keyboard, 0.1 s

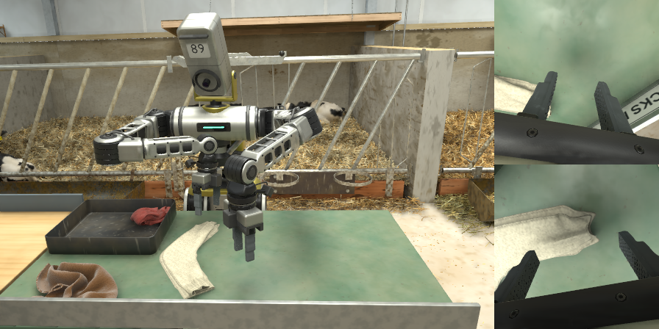R -144 512 1131, -4 100 -7, 45 8 89, 97. L -22 483 803, 0 100 0, 49 0 -87, 47. Base. Camera 1406, -1 31 95, 100 3 0

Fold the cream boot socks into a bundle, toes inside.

L> d1
